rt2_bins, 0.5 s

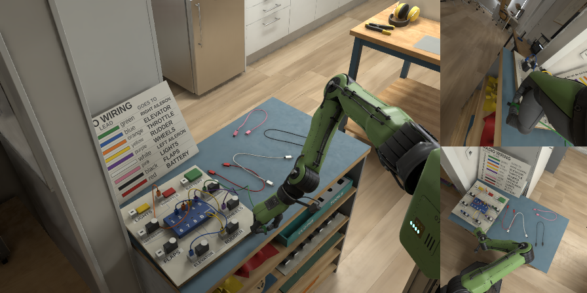R 344 -338 902, 9 -8 -99, 99 9 8, 2, tips 18 34 106, 18 58 108, 6 45 64, -10 42 57. Base. Camera 638 396 1941, -17 -73 -66, -96 26 -4

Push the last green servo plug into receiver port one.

0 128 125 116 125 120 138 255 128 128 128 128 128 128 128 128 128 128 128 128 128 128 128
